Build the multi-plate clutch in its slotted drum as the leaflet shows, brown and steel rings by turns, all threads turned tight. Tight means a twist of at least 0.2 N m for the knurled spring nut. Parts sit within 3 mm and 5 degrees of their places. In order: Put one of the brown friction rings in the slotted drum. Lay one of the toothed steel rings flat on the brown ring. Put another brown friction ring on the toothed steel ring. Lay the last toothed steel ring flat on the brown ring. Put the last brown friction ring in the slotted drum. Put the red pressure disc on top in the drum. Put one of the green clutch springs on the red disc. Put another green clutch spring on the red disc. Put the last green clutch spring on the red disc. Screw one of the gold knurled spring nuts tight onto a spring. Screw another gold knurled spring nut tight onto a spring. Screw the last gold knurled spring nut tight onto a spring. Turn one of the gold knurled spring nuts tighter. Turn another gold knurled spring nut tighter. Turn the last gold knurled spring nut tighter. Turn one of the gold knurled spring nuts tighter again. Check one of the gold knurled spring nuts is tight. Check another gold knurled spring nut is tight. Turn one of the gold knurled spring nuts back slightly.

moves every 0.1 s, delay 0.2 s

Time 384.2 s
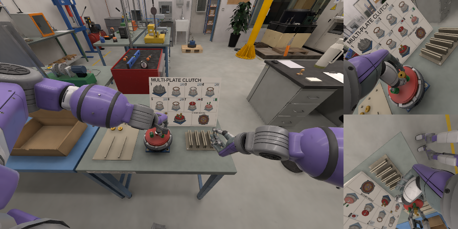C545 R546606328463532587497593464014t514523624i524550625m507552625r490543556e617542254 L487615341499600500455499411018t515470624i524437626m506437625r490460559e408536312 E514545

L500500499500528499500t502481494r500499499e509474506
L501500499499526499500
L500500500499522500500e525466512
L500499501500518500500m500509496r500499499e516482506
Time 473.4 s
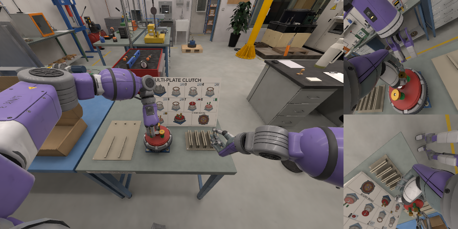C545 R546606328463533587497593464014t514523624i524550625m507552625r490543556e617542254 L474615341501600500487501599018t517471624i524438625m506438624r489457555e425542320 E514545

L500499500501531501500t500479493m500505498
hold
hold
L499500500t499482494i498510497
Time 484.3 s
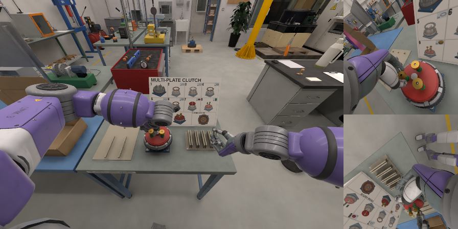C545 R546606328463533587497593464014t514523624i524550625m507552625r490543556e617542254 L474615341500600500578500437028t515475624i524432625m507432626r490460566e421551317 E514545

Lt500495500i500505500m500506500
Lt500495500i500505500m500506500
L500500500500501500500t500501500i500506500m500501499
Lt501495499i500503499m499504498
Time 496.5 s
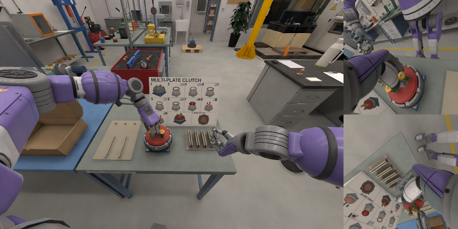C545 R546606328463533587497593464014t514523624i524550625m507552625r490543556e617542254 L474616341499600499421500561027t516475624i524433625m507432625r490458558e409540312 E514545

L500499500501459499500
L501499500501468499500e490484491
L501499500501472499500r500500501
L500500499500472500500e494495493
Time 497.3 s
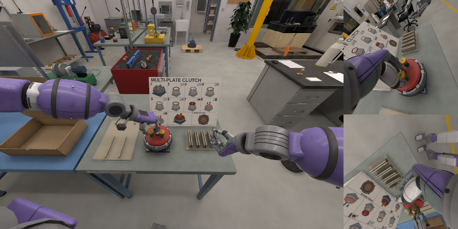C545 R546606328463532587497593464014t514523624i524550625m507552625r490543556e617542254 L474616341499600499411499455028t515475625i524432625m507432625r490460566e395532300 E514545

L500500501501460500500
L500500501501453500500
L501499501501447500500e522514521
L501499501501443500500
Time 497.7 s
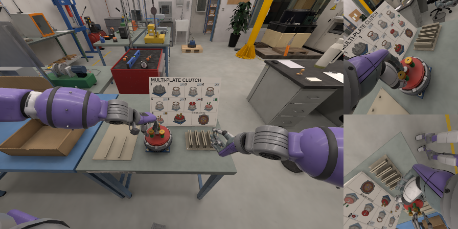C545 R546606328463533587497593464014t514523624i524550625m507552625r490543556e617542254 L474616341499600499441499419028t515475625i524432625m507432625r490460566e394538299 E514545

L501499501501441500500e542515533
L500501500500440501500
L500501500500442501500e547518527
L501500499499445501500
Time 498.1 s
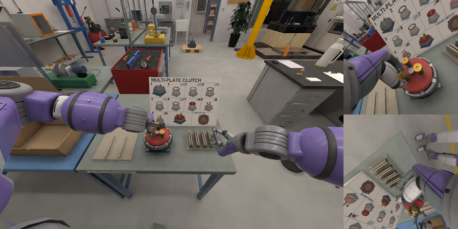C545 R546606328463533587497593464014t514523624i524550625m507552625r490543556e617542254 L474616341501600500516500401028t515475625i524432625m507432625r490460566e405545309 E514545

L501500499499464502500
L500500499499487502500
hold
L499501499
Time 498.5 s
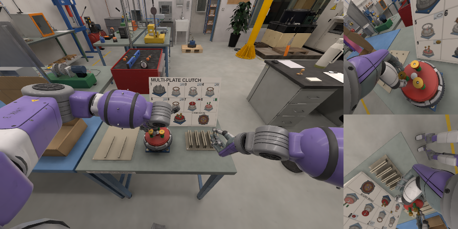C545 R546606328463533587497593464014t514523624i524550625m507552625r490543556e617542254 L474615341501600500576500435028t515475625i524432625m507432625r490460566e420551316 E514545

hold
L501501500500500500500
Lt500494500i500504500m500505500
hold
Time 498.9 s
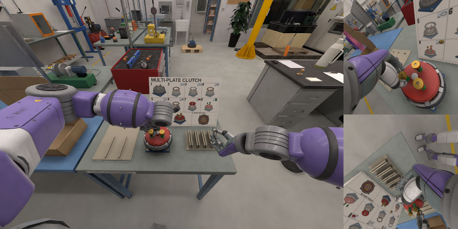C545 R546606328463533587497593464014t514523624i524550625m507552625r490543556e617542254 L474615341500600500577500437028t515475625i524432625m507432625r490460566e421551317 E514545

Lt500494500i500504500m500505500
Lt500500499m499500500
L500500500500501500500t501488497i499505499m499505498r500500499
Lt502476491i498511496m499511495r500500497
L500500500500513500500t503467486i498515494m500515493
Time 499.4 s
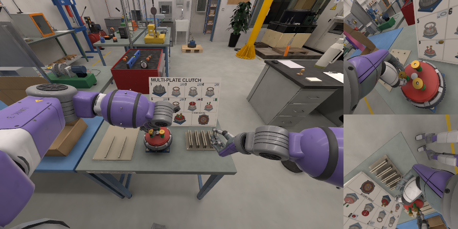C545 R546606328463533587497593464014t514523624i524550625m507552625r490543556e617542254 L474616341500600500577500437021t515472625i524435626m506435626r490460566e421551317 E514545

L500500501500533500500t503469487r500500497e477487492
L500499501500549500500i498515495r500500497
L500499501500557499500
L500500501500559499500t504469487r500500497e454481470
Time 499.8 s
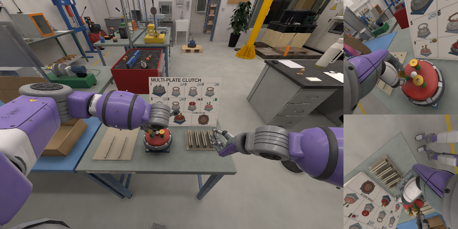C545 R546606328463533587497593464014t514523624i524550625m507552625r490543556e617542254 L474616341500600500562500422017t515469624i524437625m506437625r490460563e417549315 E514545

L500500500500560499500
L501499500500557500500r500499497
L501500500500554499500e476483478
L501500500500548499500
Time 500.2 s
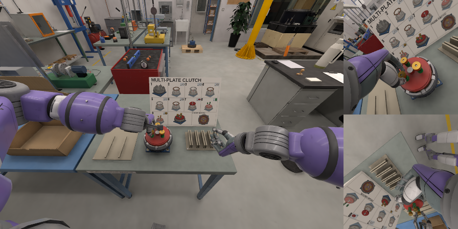C545 R546606328463532587497593464014t514523624i524550625m507552625r490543556e617542254 L474616341499600499486499401017t515469624i524437625m507437625r490460559e400542305 E514545

L501499500500538499500r500499499e496482497
L501500500500530499500
L501500500500526499500
L501500500500526500500r500499499
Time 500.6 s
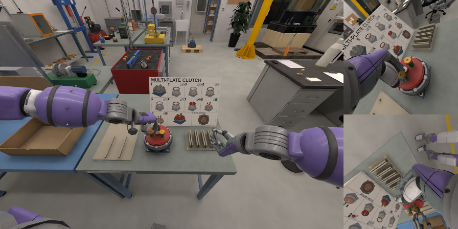C545 R546606328463533587497593464014t514523624i524550625m507552625r490543556e617542254 L474616341499600500426499432017t515469624i524437625m507437625r490458557e394535299 E514545

L501500500500526500500e507495507
L501500500500526500500e503509503
L501499500500528500500e502519502
L501499500499528500500e504521504
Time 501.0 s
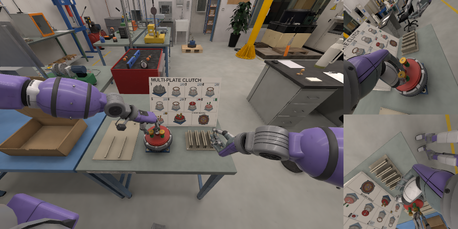C545 R546606328463533587497593464014t514523624i524550625m507552625r490543556e617542254 L474616341500600500407500463017t515469624i524437625m507437625r490457556e396530302 E514545

L501500500499533500500
L501500499500544500500
L501500499500554500500
L501500499499559500500
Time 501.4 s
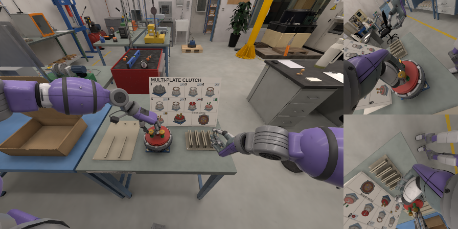C545 R546606328463533587497593464014t514523624i524550625m507552625r490543556e617542254 L474616341500600500400500503017t515469624i524437625m507437625r490457556e398537303 E514545

L501499499499557500500e543506528
L501499499500551500500
L501499498500547501500
L501499498500542501500
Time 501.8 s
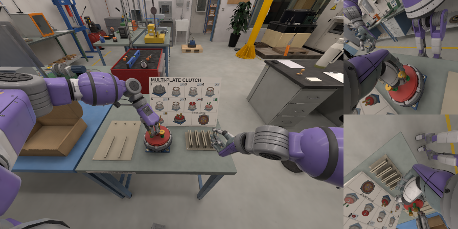C545 R546606328463533587497593464014t514523624i524550625m507552625r490543556e617542254 L474616341501600500431500572017t516469624i524437625m507437624r490457556e412542313 E514545

L500499498500539501500e530498513
L500499499500536501500
L500499499500535502500e525492510
L499499499500533502500
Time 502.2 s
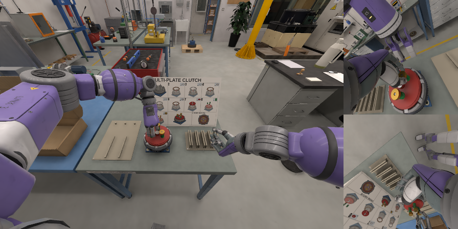C545 R546606328463533587497593464014t514523624i524550625m507552625r490543556e617542254 L474616341502600500484500599017t518470624i524437625m507438624r490457556e425543320 E514545

L499499499500532501500t499469486i497516494m499512495
L499499499500531501500
L499499499500527501500e512494503
L499499500500515501500
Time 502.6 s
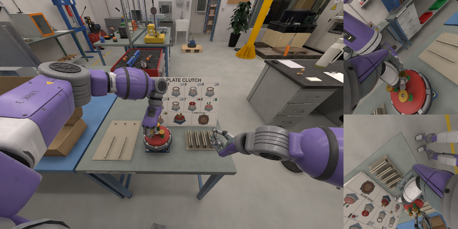C545 R546606328463533587497593464014t514523624i524550625m507552625r490543556e617542254 L474616341501600500531500595017t519469624i524436625m506439624r490457556e433541322 E514545

Lt497469487m500511495
hold
hold
L499500500t497481493i499510497m500507497
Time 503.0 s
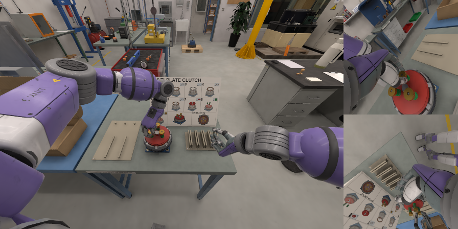C545 R546606328463533587497593464014t514523624i524550625m507552625r490543556e617542254 L474616341500600500553500585017t519469624i523436625m506439625r490457556e436539323 E514545

L499500500500496500500t499497499i500502499m500501499
L499500500500478500500t500501500i500499500m500499500
L499500500501457500500t500501500i500499500m500499500
L499500500500445500500t500501500i500498500m500498500e471504491
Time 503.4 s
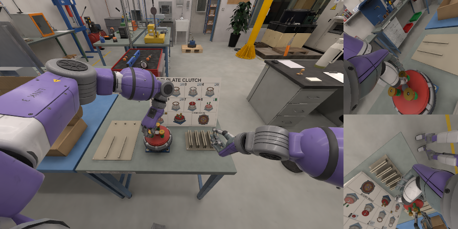C545 R546606328463533587497593464014t514523624i524550625m507552625r490543556e617542254 L474616341500600499551500586018t519470624i524436625m506438625r490457556e436539323 E514545

L499500500500442500500t501501500i500497500m500498500
L499500500500442500500t500504500i500495500m500495500r500501503
L500501499500442500500t498503500i500498500r500501505e456499480
L500500500500443499500t497502500r500501505
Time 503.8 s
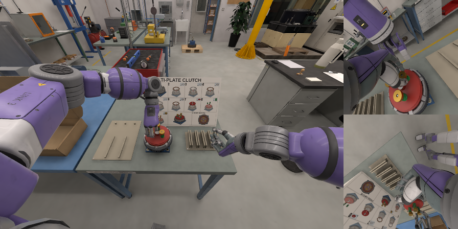C545 R546606328463532587497593464014t514523624i524550625m507552625r490543556e617542254 L474616341500600500486500599024t519473624i524433625m506435625r490457556e426541320 E514545

L500499500500442499500r500501505
L499500500500443499500t498500500r500501505e458492471
L500500500500444499500r500501504
L501499501501452499500
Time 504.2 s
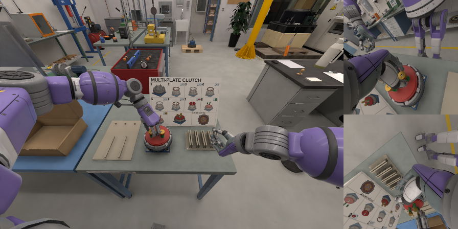C545 R546606328463533587497593464014t514523624i524550625m507552625r490543556e617542254 L474616341499600500418499557030t516476624i524431625m506431625r490458562e408541311 E514545

L501499500501461499500e484486485
L500500500500466500500m500498501
L500499500500469500500e495483495
L500500499500472499500
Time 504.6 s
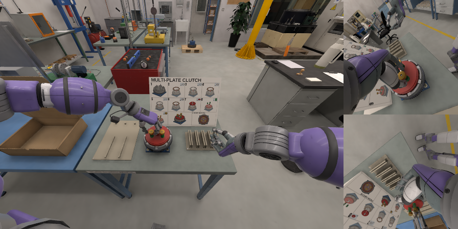C545 R546606328463533587497593464014t514523624i524550625m507552625r490543556e617542254 L474616341499600500400499492030t515476624i524431625m506431625r490459565e397536303 E514545

L501499499500473499500m500501500
L501500499500473500500
L500501500500471500500
L500500501500465500500
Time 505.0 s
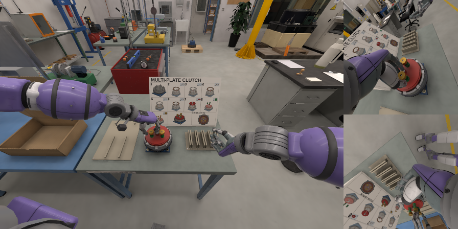C545 R546606328463533587497593464014t514523624i524550625m507552625r490543556e617542254 L474616341500600500412500453030t515476624i524431625m506430626r490459565e395532300 E514545

L500500501500459500500m500499500e505513505
L500500502501453500500
L501500502501447500500
L501499501501443500500e534516529
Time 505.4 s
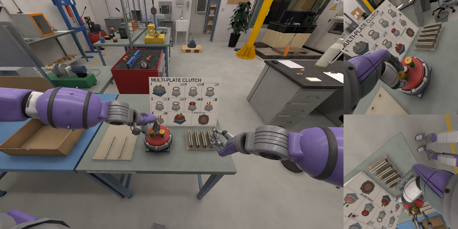C545 R546606328463533587497593464014t514523624i524550625m507552625r490543556e617542254 L474616341499600499444499417029t515476624i524431625m506432625r490459565e394538300 E514545

L501499500501442500500
L500500500500444501500e545515529
L500501499499443501500
L501500499499458502500
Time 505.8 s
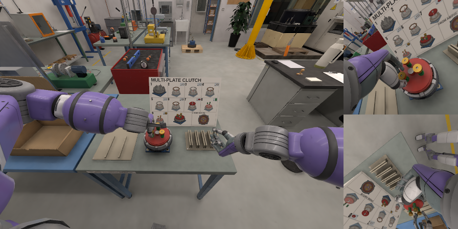C545 R546606328463533587497593464014t514523624i524550625m507552625r490543556e617542254 L474616342501600500518500402030t515476624i524431625m506431625r490459565e406544310 E514545

L501501499499480502500
hold
hold
L500500499500500500500t500499500m500501500
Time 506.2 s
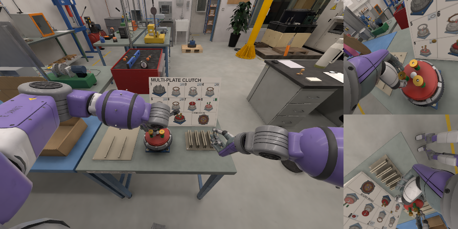C545 R546606328463533587497593464014t514523624i524550625m507552625r490543556e617542254 L474616341500600500569500428030t515476624i524431625m506431625r490459565e419550316 E514545

Lt500495500i500504500m500505500
L500500500t500495500
Lt500495500i500505500m500505500
Lt500495500i500505500m500506500
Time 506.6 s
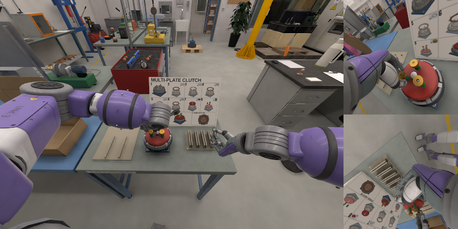C545 R546606328463533587497593464014t514523624i524550625m507552625r490543556e617542254 L474616341500600500569500428025t515473624i524433625m506433626r490459565e419550316 E514545

Lt500501500i500505500m500500499
Lt500492498i499503499m500504498
Lt502479493i498508497m500509496r500500498
Lt503471488i498512495m499514494r500500497
L500500500500505500500t503472489
L500500500500513500500t503472489i498514495m499514494r500500497
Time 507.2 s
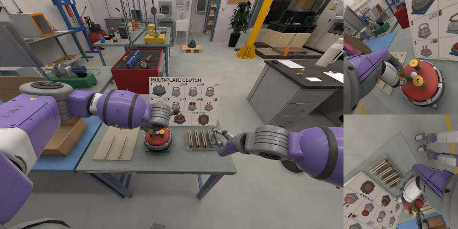C545 R546606328463533587497593464014t514523624i524550625m507552625r490543556e617542254 L474616341500600500569500428018t515470624i524437625m506436625r490459564e419550316 E514545

L500500500500518500500r500500497e488491496
L500500500500520500500t502472488m500514494
L501500500500521500500t500470487i497516495m500514494r500500497
L502500500500521500500t499469487i497516494
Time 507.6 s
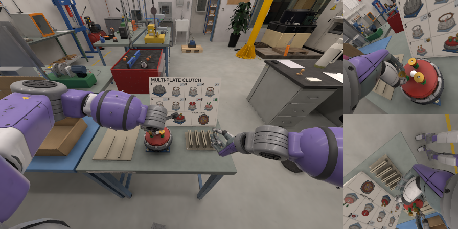C545 R546606328463533587497593464014t514523624i524550625m507552625r490543556e617542254 L474616341500600500555500417017t518469624i524437625m505438625r490459560e417548315 E514545

L502500500500520499500i497517494r500499497
L502500500500520499500t497470487
L502500499500521500500
L502500499500521500500t496470487r500499499e484492490
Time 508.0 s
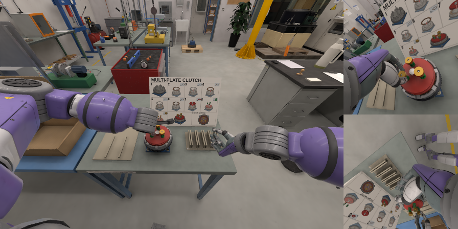C545 R546606328463533587497593464014t514523624i524550625m507552625r490543556e617542254 L474616341500600500529500404016t519468624i523436625m505438625r490459557e411546312 E514545

L502500499500521499500
L502500499499521499500
L501500499499521500500
L502500499500521500500t494470487r499499500
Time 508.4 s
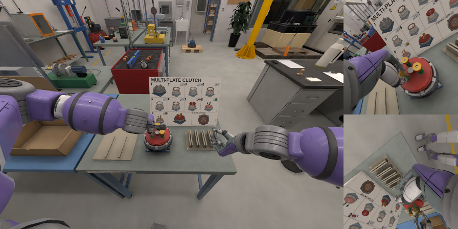C545 R546606328463533587497593464014t514523624i524550625m507552625r490543556e617542254 L474616341500600500501500400016t519468624i523436625m505438625r490458556e404543308 E514545

L502500499500521499500
L501500499500521499500
L501500499499521500500e490492491
L501500499499521500500t493470487
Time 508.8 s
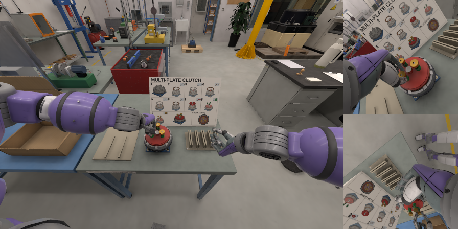C545 R546606328463533587497593464014t514523624i524550625m507552625r490543556e617542254 L474616341500600500472500404016t519468624i523436625m505438625r489457556e398541303 E514545

L501500499500521499500
L501500499500521499500
L500500499500515500500t491471487i498516494m501515493
L499500500500508500500
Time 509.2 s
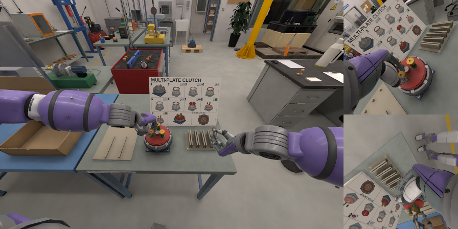C545 R546606328463533587497593464014t514523624i524550625m507552625r490543556e617542254 L474616341500600500445500416016t519468624i523438625m504437625r489457556e394539300 E514545

hold
hold
hold
L499500500499506500500t490471487i498513495m501517492
L499500500499512501500
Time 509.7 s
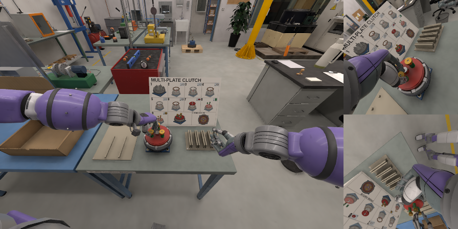C545 R546606328463533587497593464014t514523624i524550625m507552625r490543556e617542254 L474616341500600500437501422015t519468624i524438625m505437625r489457556e393538299 E514545

L499500500500515501500e500490501
L498500500500515500500t489472487
L498500500500515500500
L499500501500515500500e500498501
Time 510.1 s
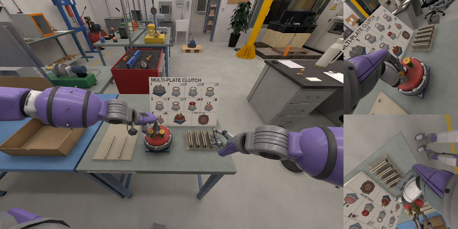C545 R546606328463533587497593464014t514523624i524550625m507552625r490543556e617542254 L474616341500600500428500431015t519467624i524439624m505436626r489457556e393536299 E514545

L499500501500516500500t488472487e500501500
L499500501500515500500
L499500501500510500500
hold
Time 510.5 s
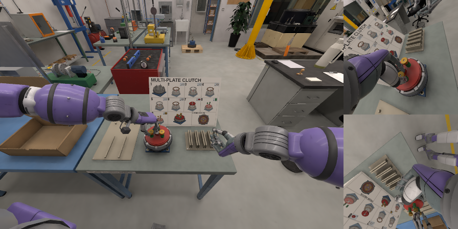C545 R546606328463533587497593464014t514523624i524550625m507552625r490543556e617542254 L474616341500600500415500447015t519467624i525439624m505436626r489457556e393535299 E514545

hold
hold
L500500500500507500500
L500500500500513500500
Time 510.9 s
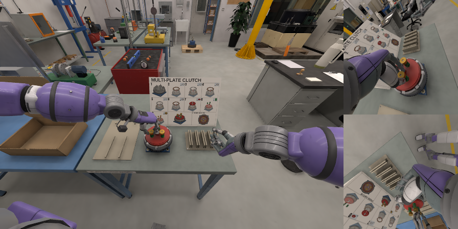C545 R546606328463533587497593464014t514523624i524550625m507552625r490543556e617542254 L474616341500600500411500454016t513468624i525438625m505436626r489457556e394534299 E514545

L500500500499515501500
L500500500499515501500
L500500500500516500500
L500500500500516500500
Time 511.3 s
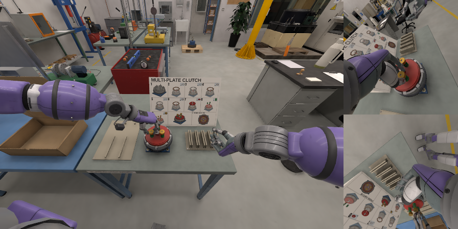C545 R546606328463533587497593464014t514523624i524550625m507552625r490543556e617542254 L474616341500600500406500466016t513468624i525438625m505436626r489457556e395533300 E514545

L500500500500516500500t495471487
L501500499500515500500t502473489i496515495
L500500497500510500500t517478491i496514495m500514493
L497500496t515492498
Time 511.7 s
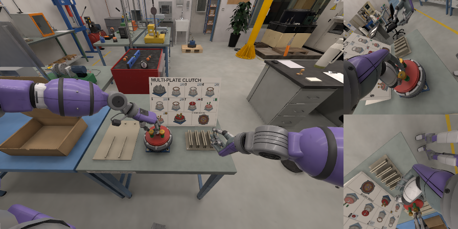C545 R546606328463533587497593464014t514523624i524550625m507552625r490543556e617542254 L474616342500600500401500486008t500461620i525438625m506439625r489457556e396535302 E514545

L496500497499501500500t514492498i497514495m499513494
Lt514491498
Li498515495m499514494
Lt511490497
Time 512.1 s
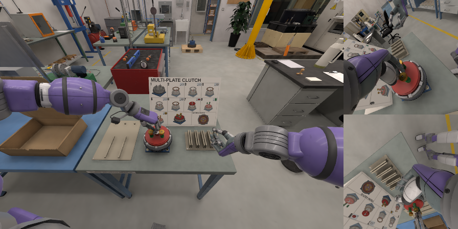C545 R546606328463533587497593464014t514523624i524550625m507552625r490543556e617542254 L475616342501600501400501495000t503447615i523441624m507442624r489457556e397536303 E514545

Lt511499501i498509497m499508496r501501502
Lt509516506i499497499m499497499r501503506
Lt511529508i500490500m500489500r500501507
Lt511532508i500489500m500489500r500501506
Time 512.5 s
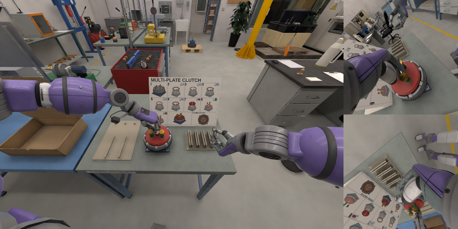C545 R546606328463533587497593464014t514523624i524550625m507552625r490543556e617542254 L475616342501600500400501495000t503447616i525441625m507442625r489457556e397536303 E514545

L495504495t513533508i500491501r500501505
L496506495t512528505i500497500
Lt513522502
Lt502500500
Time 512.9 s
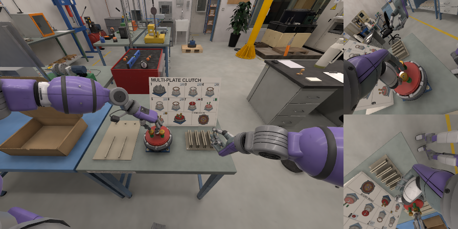C545 R546606328463533587497593464014t514523624i524550625m507552625r490543556e617542254 L474614342501600501400501495024t509469622i524430625m507431625r490459565e397536303 E514545

Lt498492500
L500499501500499501500t496490500
L500497501500495501500
L501494500500489500500t499497500
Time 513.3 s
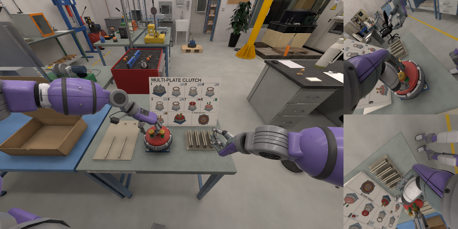C545 R546606328463533587497593464014t514523624i524550625m507552625r490543556e617542254 L474616341500600500400500495038t517483624i524430625m507430625r490460566e397536302 E514545

L500490500500480500500
L501487499500474500500
L503487499500470500500e492498491
L505490499500469500500e493509492
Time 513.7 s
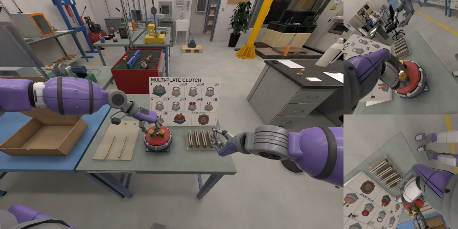C545 R546606328463533587497593464014t514523624i524550625m507552625r490543556e617542254 L474614341500600500402500479032t515477624i524430625m507430625r490460566e395534301 E514545

L506493500500467500500e497514496
L509495501500464500500
L512497501501461500500
L515498501501458500500
